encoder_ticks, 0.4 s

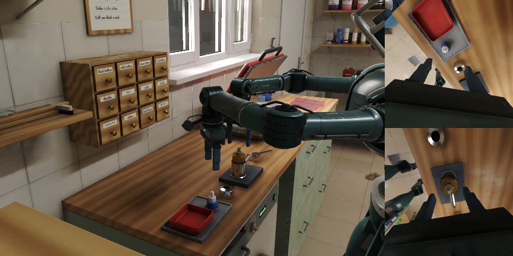R joints 90 8 -86 72 -91 93 158, 512 7 163, 0 1 -100, 100 -8 0, 62. L joints 95 43 -92 84 -87 92 -101, 531 241 175, 0 -1 -100, 61 -79 1, 74. Torso joints 478. Base. Camera 177 1167 608, 39 -87 -31, -91 -41 -2
3069,2141,1068,2863,1008,3108,3846,62,3125,2533,1006,3001,1062,3089,900,74,478,0,0,2048

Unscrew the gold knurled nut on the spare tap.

3053,2142,1060,2864,997,3093,3845,62,3125,2533,1006,3001,1062,3090,900,74,477,0,0,2048
